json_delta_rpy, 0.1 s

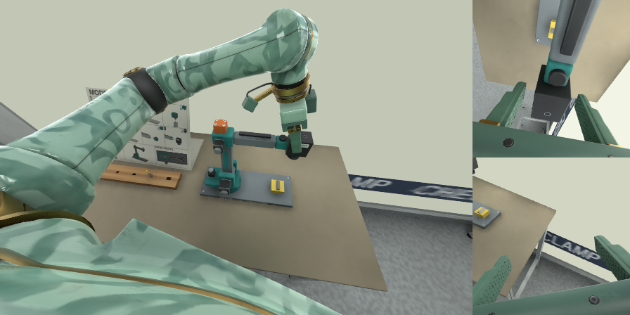R 290 -471 353, 77 40 -50, 61 -69 38, 110. L 446 -10 296, 7 -33 -94, 98 21 0, 66. Base. Head 21 52. Camera 125 27 580, 57 22 -79, 36 -93 0

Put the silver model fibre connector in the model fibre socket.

{"left": {"position": {"x": -3.5, "y": 7.5, "z": 13.1}, "rotation": {"roll": -0.1, "pitch": 0.0, "yaw": 0.5}}}
